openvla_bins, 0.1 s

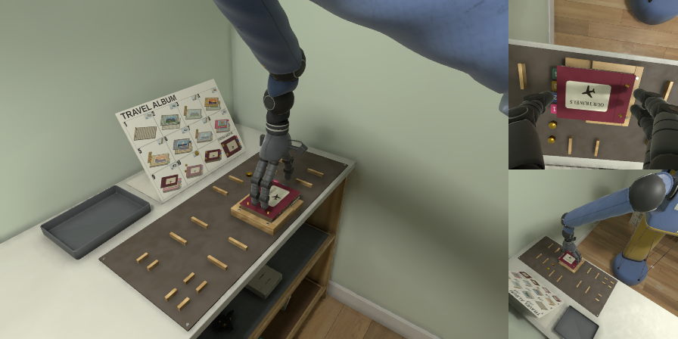R 59 50 958, -1 85 52, -55 43 -71, 136, tips 0 -80 177, 15 79 179, -15 78 178. Base. Camera 633, 0 -85 -53

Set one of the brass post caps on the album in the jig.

127 126 131 128 117 121 200 128 129 128 128 125 128 128 125 128 128 128 128
